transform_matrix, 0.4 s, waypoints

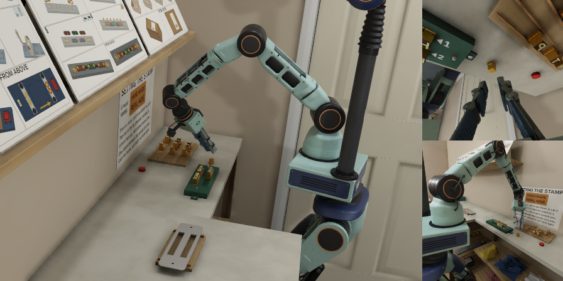R 453 -15 894, -36 -55 -76, 89 -44 -11, 24. Base. Camera -293 1864 1665, 34 -87 -35, -91 -40 10
matrix: 0.277 0.891 -0.359 0.453 0.713 -0.441 -0.545 -0.015 -0.644 -0.105 -0.757 0.894; gripper: 0.024
base: 0.000 0.000 0.000

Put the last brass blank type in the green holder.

matrix: -0.178 0.946 -0.270 0.447 0.914 0.058 -0.401 -0.021 -0.363 -0.319 -0.875 0.897
